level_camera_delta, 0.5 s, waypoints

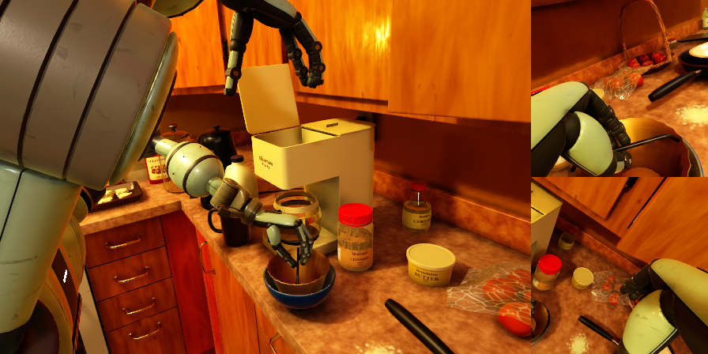R 4 39 508, 0 100 0, 92 0 39, 96, tips 15 -12 123, 21 106 124, 4 106 125, -13 107 122. L 37 442 683, 29 89 -35, -95 30 -1, 6, tips 15 -36 124, 21 -57 125, 4 -58 124, -13 -54 121. Camera 547, -3 33 94, 100 8 0

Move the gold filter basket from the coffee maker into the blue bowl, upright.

R500500500500500500500 L500494500500500500515t500509501i500491500m500493501r500488500
